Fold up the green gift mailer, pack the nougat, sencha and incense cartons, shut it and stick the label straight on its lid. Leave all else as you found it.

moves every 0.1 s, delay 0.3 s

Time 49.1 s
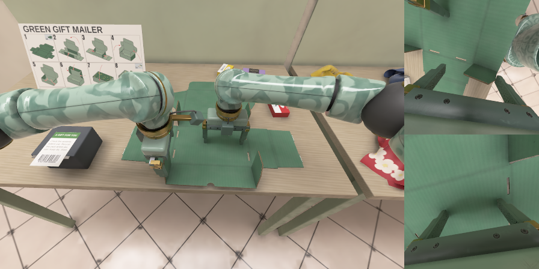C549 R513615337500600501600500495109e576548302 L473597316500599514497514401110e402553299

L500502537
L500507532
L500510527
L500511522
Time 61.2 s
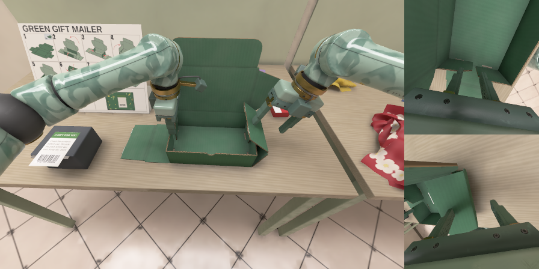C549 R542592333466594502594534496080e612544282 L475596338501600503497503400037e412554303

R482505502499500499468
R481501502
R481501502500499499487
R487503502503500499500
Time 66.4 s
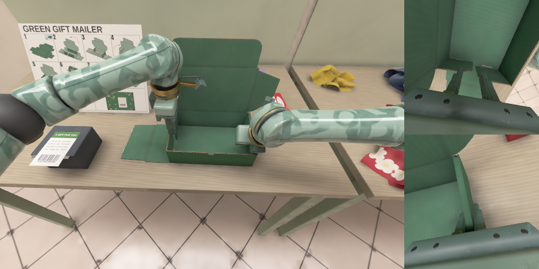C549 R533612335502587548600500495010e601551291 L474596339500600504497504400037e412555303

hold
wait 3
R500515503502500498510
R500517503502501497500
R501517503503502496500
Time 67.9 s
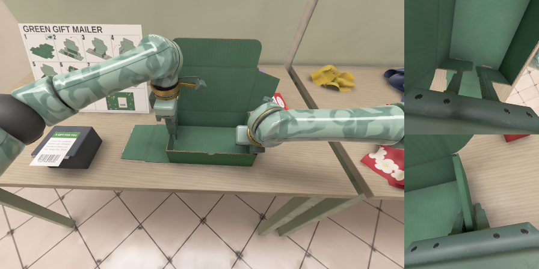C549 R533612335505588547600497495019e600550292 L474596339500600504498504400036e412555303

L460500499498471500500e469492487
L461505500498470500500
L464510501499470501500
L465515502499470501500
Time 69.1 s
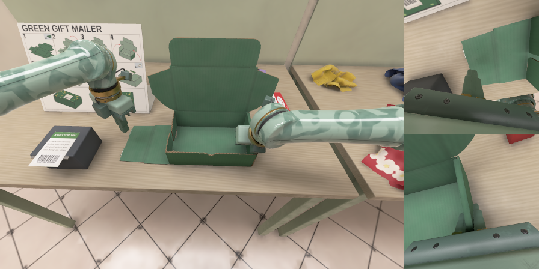C549 R533611335501587549600500497009e601550290 L436601339499600498587499451000e386549289

hold
L501501500
hold
hold
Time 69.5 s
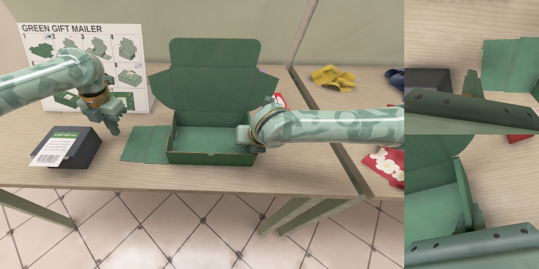C549 R533611335501587549600500497009e601550290 L427605339500600497597499476000e382550285

L500500500
L500500499
hold
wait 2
L504512498500499500500
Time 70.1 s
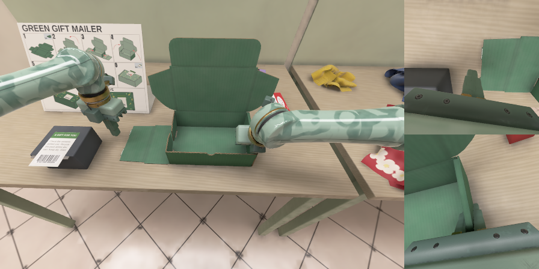C549 R533611335502587549600500497009e601550290 L427605339500600497597499476000e382550285

L506524496
L505525497
L502518499
L501509500
hold
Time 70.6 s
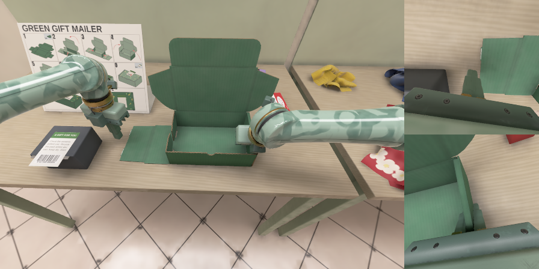C549 R533611335502587549600500497009e601550290 L428610338500600496597499477000e382552285

L500503500
hold
L501503500
L506504500
L512503500501500500500
L512500500507500500500
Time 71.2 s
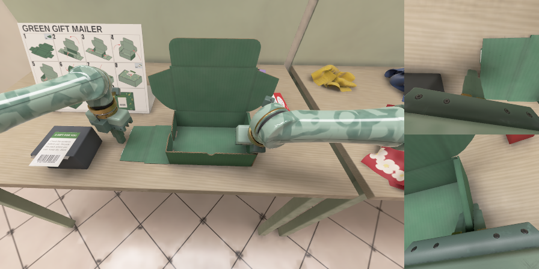C549 R533611335502587549600500497009e601551290 L429614338500600497597499477000e383554285

L506495500514500499500
L505491499518500498500
L506489499518499498500
L507489499512493497500
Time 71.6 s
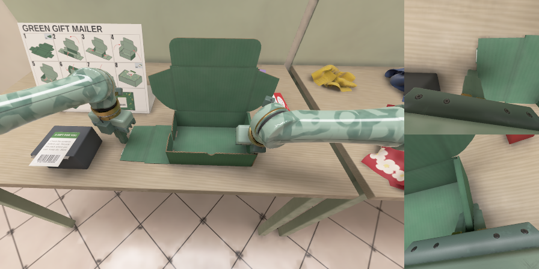C549 R533611335502587549600500496009e601550290 L431614338499600504597502478000e383554285

L508489498506487495500
L509488498502483494500
L510489498500483493500
L510489498498486489500
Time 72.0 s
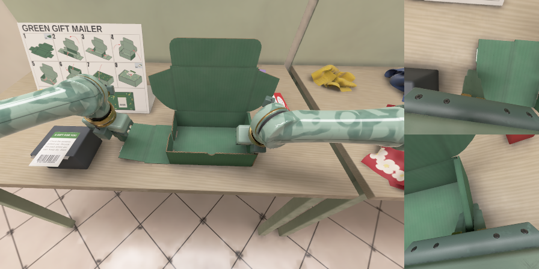C549 R533611335502587549600500497009e602551290 L432609338499597525599504486000e377554279

L511489498497490485500
L515490498494495482500
L519491498492499482500
L525493499491503483500
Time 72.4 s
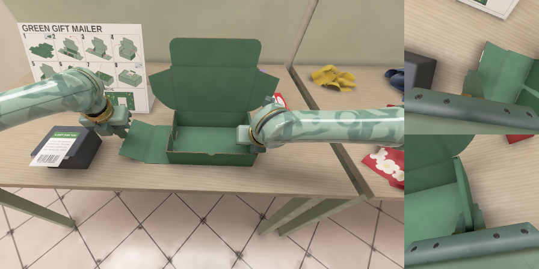C549 R533611335502587549600500497009e602550290 L434605337505597525599493508000e377552278

L529495499491506485500
L529491500491508488500
L529486501492509492500
L529481501494509496500
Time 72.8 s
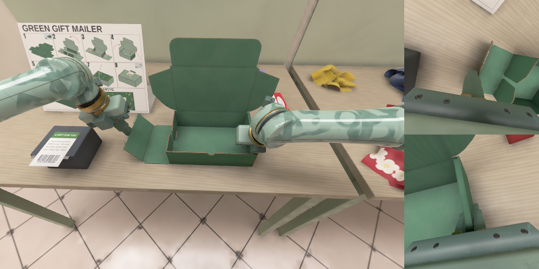C549 R533611335501587549600500497009e601551290 L442601337527595515595471509000e376552277

L529478501497508500510
L527480501499505502500
L525485501500502502530
L521494501
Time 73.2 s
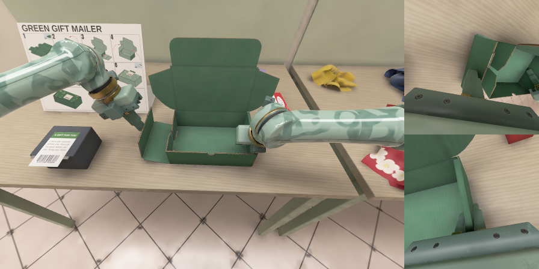C549 R533611335502587550600500496009e601550290 L453594337537593500593463501002e382552284

L518501501501500501540
R500506501 L514508500500500500540
L513512500500500500531
L513514500
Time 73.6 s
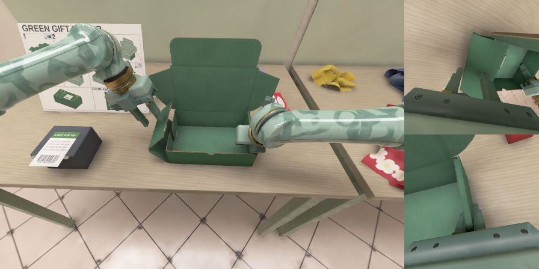C549 R533611335502587550600500496009e601550290 L463590337535594499594465498054e389548291

L515513500500500500487
L516509499500500500500
L517505499500500501474
L519501500
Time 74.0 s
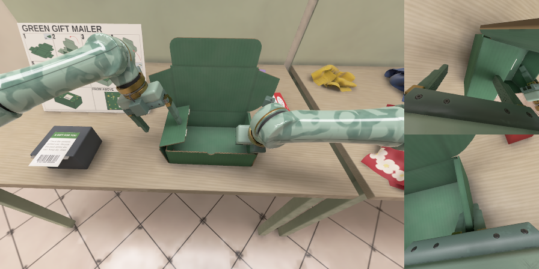C549 R533611335502587550600500496009e601550290 L468594337535594499594465498100e392551293

L518500500501500500487
L512501500503500501500
L505504500505500502500
L501508501507500504500
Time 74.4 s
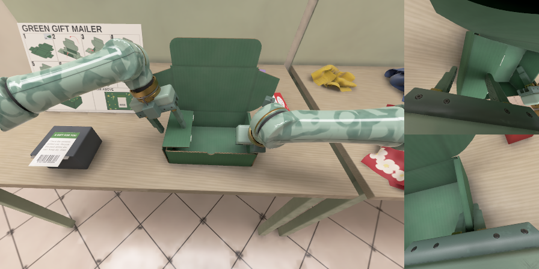C549 R533611335502587550600500496009e601550290 L476595337534594499594466498051e397552296

L500511501507500507497
L499512500507500508500
L500512500508499508500
L499513500508499507500
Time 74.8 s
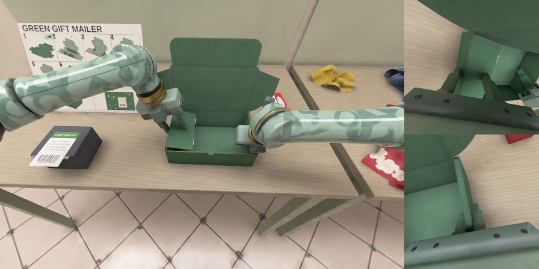C549 R533611335502587550600500496009e601551290 L478597337530595507595470496047e399552297

L499511501509499507496
L498512501509499507500e505506501
L499512501509498507496
L498514501511498508500
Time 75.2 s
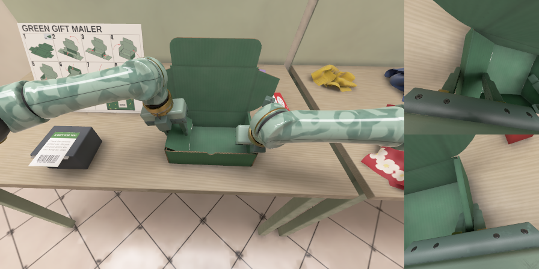C549 R533611335502587550600500496009e601550290 L478602337519597518598482495044e401552298

L497516501515498508491
L497513504517498507500
L499511506515498505500
L499507507510499502500
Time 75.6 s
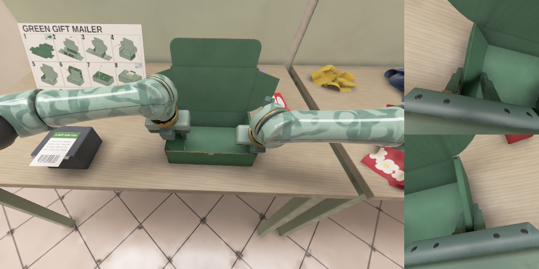C549 R533612335502587550600500496009e601551290 L477607337507594533600494496033e403554299

hold
hold
hold
L496504502500499500492
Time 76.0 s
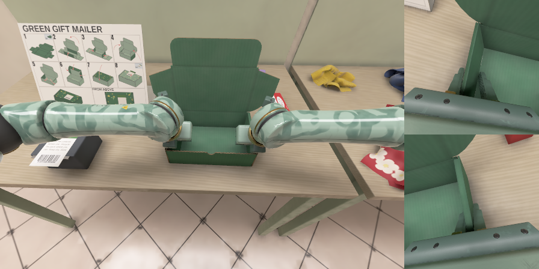C549 R533612335502587550600500496009e601551290 L476609338502587550600499497033e404556299

L493504502
L492504502
L492504502500500501492
hold
L495503502501499502492
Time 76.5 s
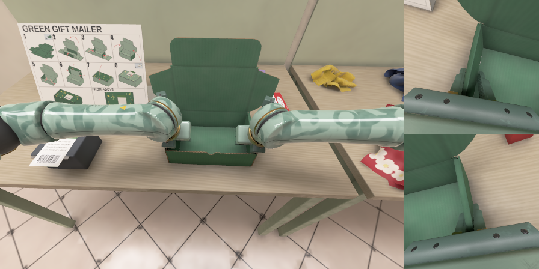C549 R533612335502587550600500496009e601551290 L475609338503587550600498498027e403557299

hold
L498503502501500501493
hold
L499503502501499502495
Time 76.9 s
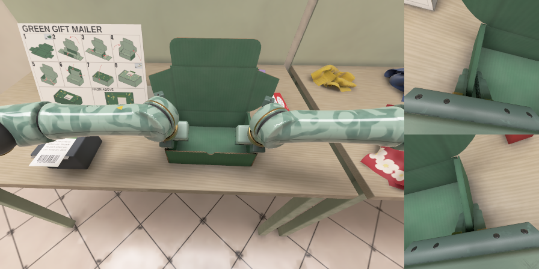C549 R533612335502587550600500496009e601551290 L474609338502587549600499498016e402557298

L499502502501499502500
hold
hold
L500502502501499501496
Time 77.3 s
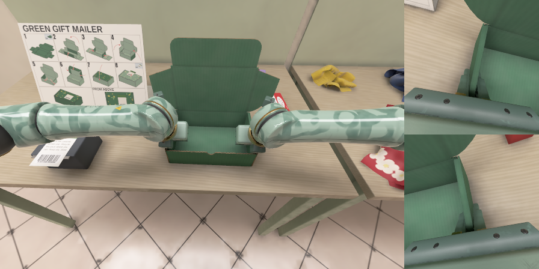C549 R533612335502587550600500496009e601551290 L474609338503587549600498497010e402557298

hold
hold
hold
hold
